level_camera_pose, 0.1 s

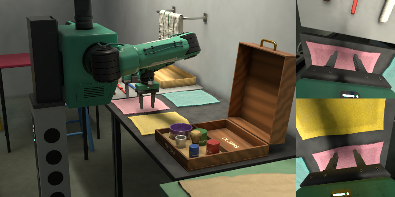R -13 699 2089, -1 100 2, -94 0 -35, 50. L -92 701 2289, 2 100 -3, 94 -1 35, 52. Base. Camera 732, 0 30 95, 100 1 0
R497675772499600502406500465050 L477675822502600497594499535052 B500500500

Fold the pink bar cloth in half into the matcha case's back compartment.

R497677772499600503406500465050 L477677822502600497594499535052
